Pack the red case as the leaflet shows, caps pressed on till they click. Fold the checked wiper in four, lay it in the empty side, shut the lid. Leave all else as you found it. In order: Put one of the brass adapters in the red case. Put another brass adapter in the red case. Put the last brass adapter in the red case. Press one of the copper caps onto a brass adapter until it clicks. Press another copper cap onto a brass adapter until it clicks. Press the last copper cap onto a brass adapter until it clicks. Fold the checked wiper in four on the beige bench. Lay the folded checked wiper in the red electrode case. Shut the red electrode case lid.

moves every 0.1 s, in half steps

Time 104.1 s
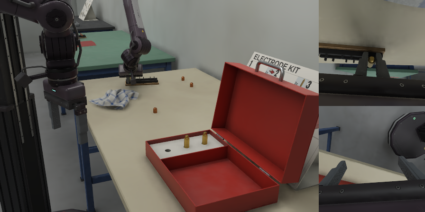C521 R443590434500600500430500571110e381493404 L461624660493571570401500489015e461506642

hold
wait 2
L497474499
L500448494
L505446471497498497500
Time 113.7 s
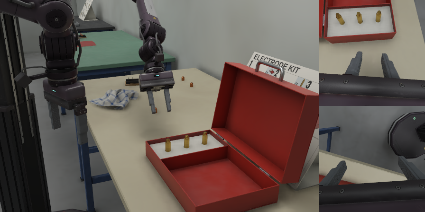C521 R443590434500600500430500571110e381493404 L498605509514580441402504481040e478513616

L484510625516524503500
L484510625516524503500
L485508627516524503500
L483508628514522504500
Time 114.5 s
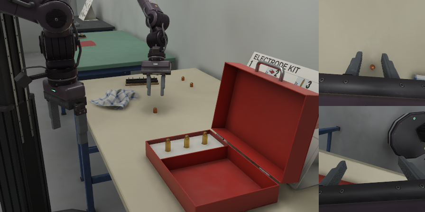C521 R443590434500600500430500571110e381493404 L493609562495590457401501513040e465498641

L493532549503506501500
L495520523
hold
L498500501502500499500
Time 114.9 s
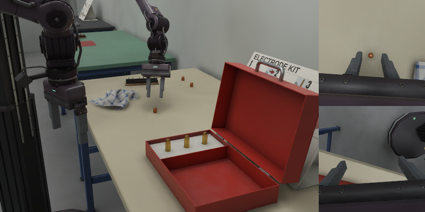C521 R443590434500600500430500571110e381493404 L492614569493590458401500516040e464498642

hold
hold
hold
hold
L499498498
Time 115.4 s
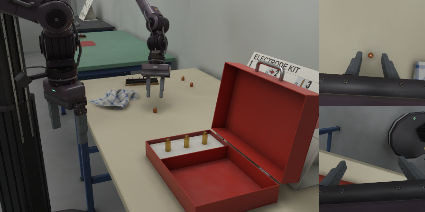C521 R443590434500600500430500571110e381493404 L492614569493591458401500516040e464498642

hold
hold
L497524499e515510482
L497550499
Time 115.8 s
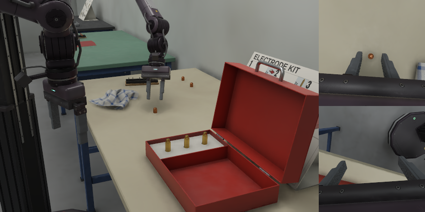C521 R443590434500600500430500571110e381493404 L492618568493591458401500516040e466499641

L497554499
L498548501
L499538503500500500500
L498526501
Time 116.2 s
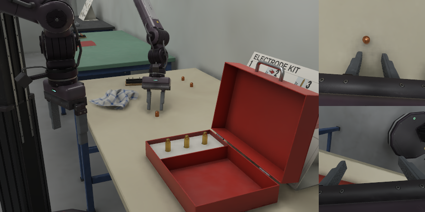C521 R443590434500600500430500571110e381493404 L492628568493591458401500516040e468505636

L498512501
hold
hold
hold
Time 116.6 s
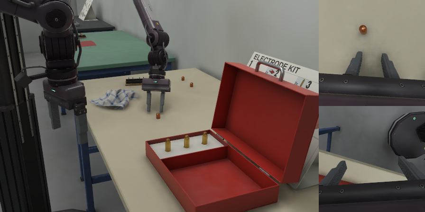C521 R443590434500600500430500571110e381493404 L492629568493591458401500516040e469506635

L499466496496500501500
L501434485492500501500
L508422455482500502500
L511432431474500504500
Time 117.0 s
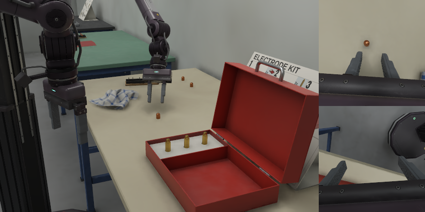C521 R443590434500600500430500571110e381493404 L493615561492586449401500516040e467501639

L511464437478500505500
L508494455486502502500
L503504478
hold
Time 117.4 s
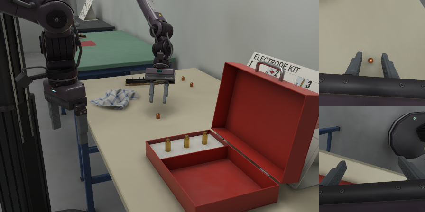C521 R443590434500600500430500571110e381493404 L495613553490581442401500517040e469503636

hold
hold
L498500501
hold
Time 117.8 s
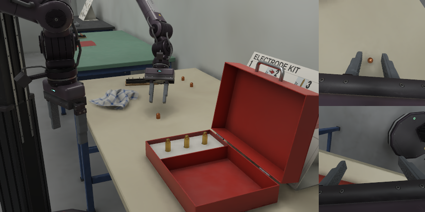C521 R443590434500600500430500571110e381493404 L495614553490581442401500516040e469503636

L500512500
L498536501498498501500
L498552501
L499552503
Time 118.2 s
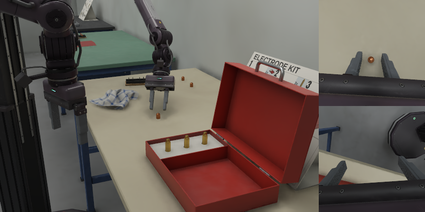C521 R443590434500600500430500571110e381493404 L495622553490580441401499516040e470507633

L499544503499500498500
L498532501
L498520501
hold
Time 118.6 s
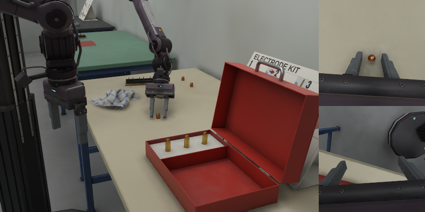C521 R443590434500600500430500571110e381493404 L495629553491580441401500516040e470512629

hold
L498500501502500499460
hold
L498498501500500500500
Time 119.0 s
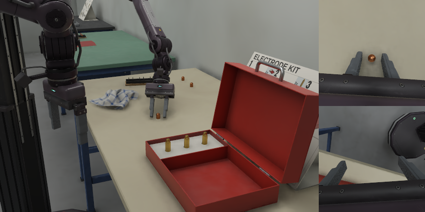C521 R443590434500600500430500571110e381493404 L495629553491581442401500516033e470512629

hold
hold
hold
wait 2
L500470500
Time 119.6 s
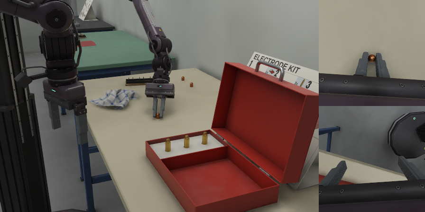C521 R443590434500600500430500571110e381493404 L495628553491581442401500516015e470512629

L503440495500498500500
L511434471504486501500
L520442441507472502500
L529456417509458503500e524500471
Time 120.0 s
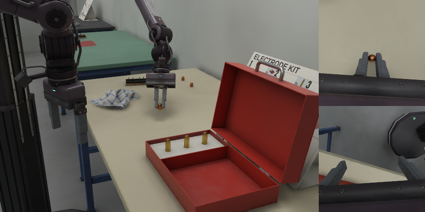C521 R443590434500600500430500571110e381493404 L498616546497582443400499504015e470507633

L536468400511448503500
L541472394510442499500
L540474396508434497500
L540472398503430497500
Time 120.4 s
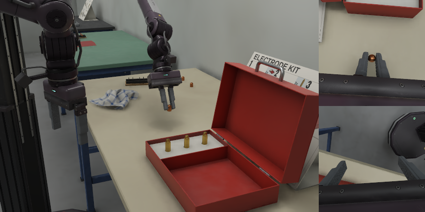C521 R443590434500600500430500571110e381493404 L507609523519586453408499461015e477512620

L541470400501430496500
L539472401498434494500
L538472399495438491500
L538478403493448492500
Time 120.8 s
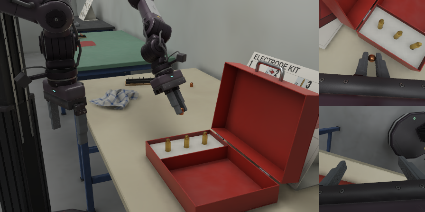C521 R443590434500600500430500571110e381493404 L516603500543584468439501421015e480520597

L536488417493460492500
L535508440494472494500
L530526465497484497500
L517522488
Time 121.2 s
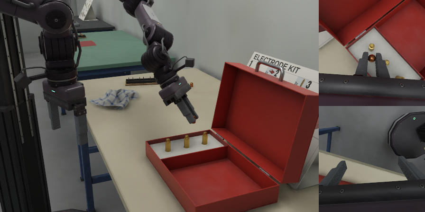C521 R443590433500600500430500571110e381493404 L524604485553581477459500409015e477524578

L504508501499500498500
hold
hold
hold
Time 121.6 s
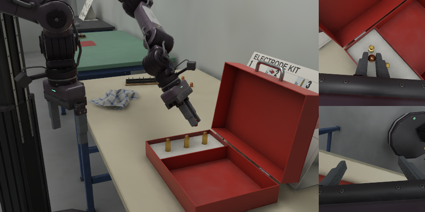C521 R443590434500600500430500571110e381493404 L525606485554581476459500409015e477524577

hold
hold
L499498504
hold
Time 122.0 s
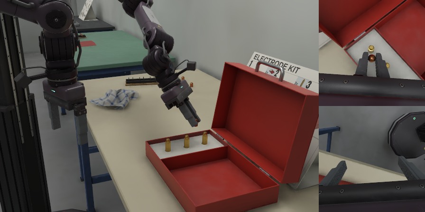C521 R443590434500600500430500571110e381493404 L525606484554581476459501409015e477524577

hold
hold
L509502497
L522506491
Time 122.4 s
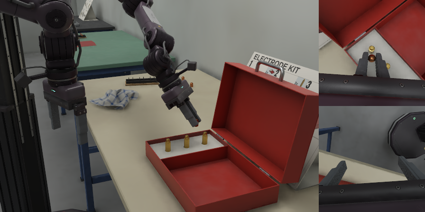C521 R443590434500600500430500571110e381493404 L526606484554581476459500409015e477524576

L528506489
L524504490
L515506495
L508508499
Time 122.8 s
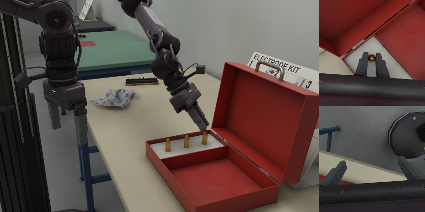C521 R443590434500600500430500571110e381493404 L531608481554581477459501409015e476524571

L503506501
hold
hold
hold
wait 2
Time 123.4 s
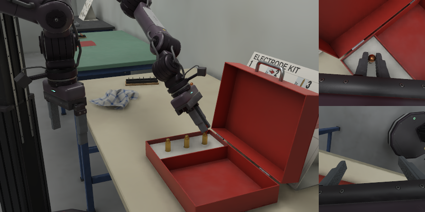C521 R443590434500600500430500571110e381493404 L532609481554581476459501409015e476524570

L497496505
hold
hold
hold
L498500501
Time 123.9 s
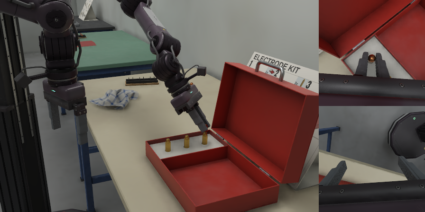C521 R443590434500600500430500571110e381493404 L532609482554581476459501409015e476524570

L498504501
L498508501
L499510503
L497510503
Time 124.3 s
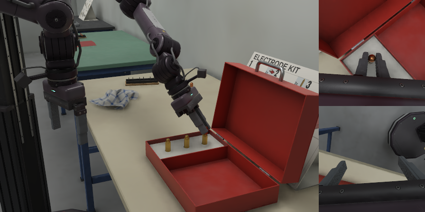C521 R443590434500600500430500571110e381493404 L532611481554581477459501409015e475524569

L497510503
L499508503
L497508503
L497514503
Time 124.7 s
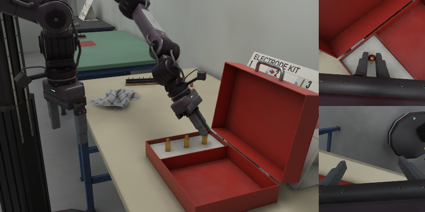C521 R443590434500600500430500571110e381493404 L532612481554581476459500409015e475524568

L497518503
L497522503
hold
L501500502500500500500
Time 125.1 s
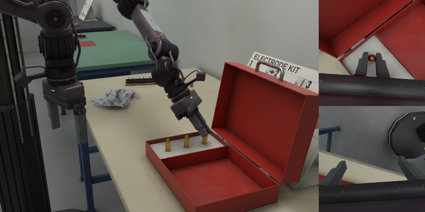C521 R443590434500600500430500571110e382493404 L532613481555580476460501409015e474525567

L498500501501500502500
hold
hold
hold
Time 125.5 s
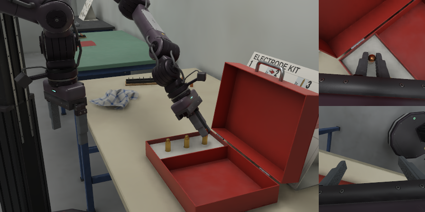C521 R443590434500600500430500571110e381493404 L532613481554581477460501408015e474525567

hold
L499498503500500500500
hold
hold
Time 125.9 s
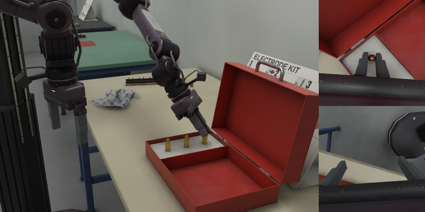C521 R443590434500600500430500571110e381493404 L532613481554581477460501409015e474525567

hold
hold
L499498503500500500519
hold
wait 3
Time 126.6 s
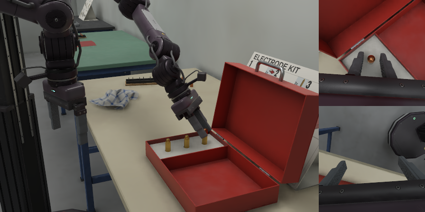C521 R443590434500600500430500571110e381493404 L532613481554581477460502408034e474525567

hold
L496486506498500501500
L491462511
L493450530498502501500
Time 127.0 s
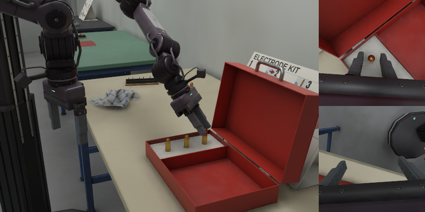C521 R443590434500600500430500571110e381493404 L532609482554581477460501409034e476524571

L498462564
L504478594500500500506
L505492610
L505502616
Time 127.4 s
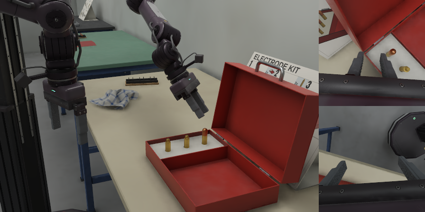C521 R443590434500600500430500571110e381493404 L532603500554581476459500409034e480521591

L505508616
L506510614499496503500
L506512614496486508500
L505512616496476512500
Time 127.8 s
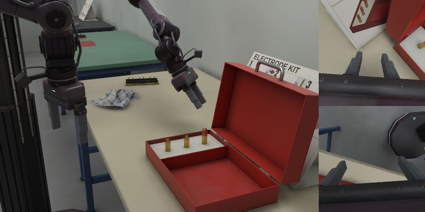C521 R443590434500600500430500571110e381493404 L534606526553582478464498407040e477518612

L505512618497468516500
L505512618495464516500
L503512619495460516500
L506510620495454516500
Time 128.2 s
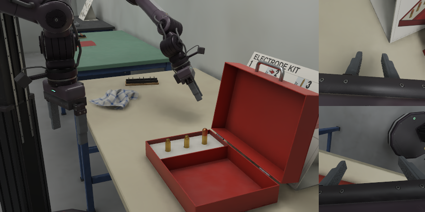C521 R443590434500600500430500571110e381493404 L535608552547587488491491401040e471516625

L506510620497450518500
L504508621497448516500
L502504620498444513500
L500502620500442513500
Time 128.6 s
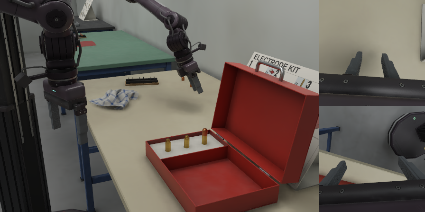C521 R443590434500600500430500571110e381493404 L536610579538592503532490406040e467514632

L502500620502442512500
L500500620503440509500
L497498619504442507500
L497496619508444504500
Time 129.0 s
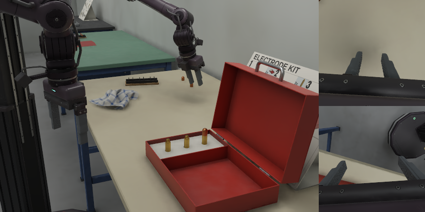C521 R443590434500600500430500571110e381493404 L536611605526595519571495430040e464512635

L497496619509448501500
L496496617509452501500
L497496619508456499500
L500498614508460497500
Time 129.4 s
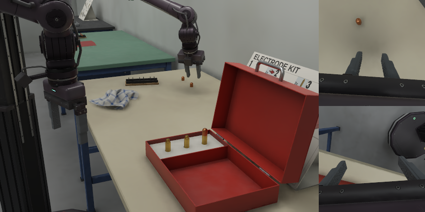C521 R443590434500600500430500571110e381493404 L536610632515593533592499461040e464511637

L498502608509464497500
L498508591508472497500
L497518566506484498500
L498520539504492499500
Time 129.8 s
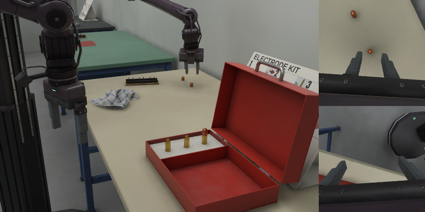C521 R443590434500600500430500571110e381493404 L536613652508591540598499482040e465512635

L497510516
hold
hold
L497498499
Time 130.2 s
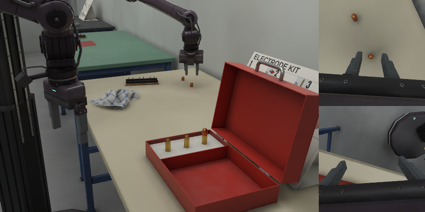C521 R443590434500600500430500571110e381493404 L536614654508591541599499483040e465513634

L497510499
L499534496
L499550496503500501500
L499550496
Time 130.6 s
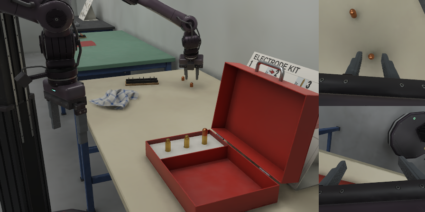C521 R443590434500600500430500571110e381493404 L536621654507591542599500483040e467517629

L499542496
L497530499
L496518501
L496506501
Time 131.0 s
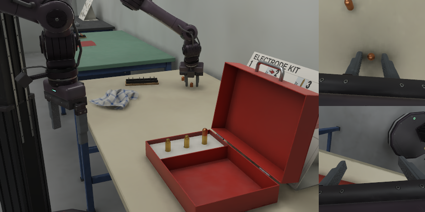C521 R443590434500600500430500571110e381493404 L537629654507590542599500483040e469521622

hold
hold
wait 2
L494498496
hold
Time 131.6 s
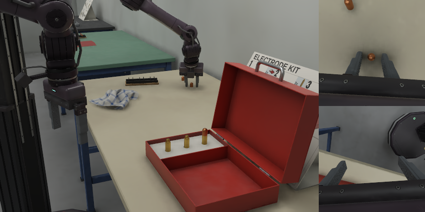C521 R443590434500600500430500571110e381493404 L536629654507590542599500483040e469521622

hold
hold
L497498499500498500460
hold
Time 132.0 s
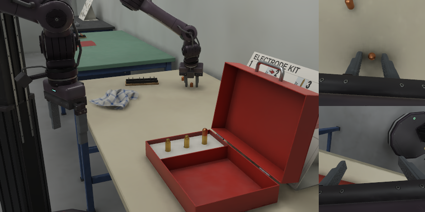C521 R443590434500600500430500571110e381493404 L536629654507590542599500484040e469521622

hold
hold
hold
hold
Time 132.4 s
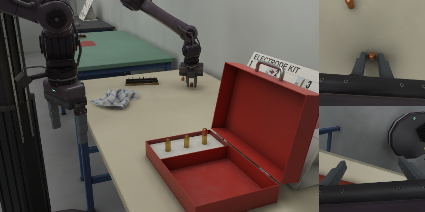C521 R443590434500600500430500571110e381493404 L536629653507590542599500484018e470521622

hold
hold
hold
hold
hold
